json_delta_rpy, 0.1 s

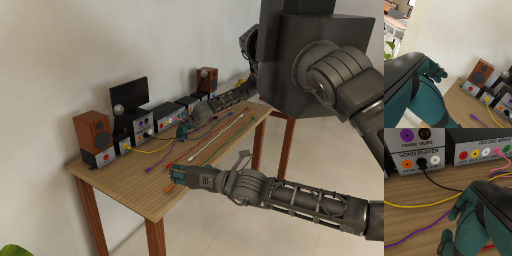R 343 -381 66, 42 26 -87, 21 -96 -19, 9, tips 17 30 106, 18 64 108, 7 44 74, -10 40 66. L 348 100 247, 9 -89 -44, -99 -2 -15, 96, tips 15 12 123, 21 -106 124, 4 -106 125, -13 -107 122. Base. Camera 447 744 726, -14 -88 -46, -99 16 -1

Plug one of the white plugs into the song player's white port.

{"right": {"position": {"x": -11.3, "y": 9.4, "z": -1.2}, "rotation": {"roll": -1.8, "pitch": -0.6, "yaw": 5.7}}}
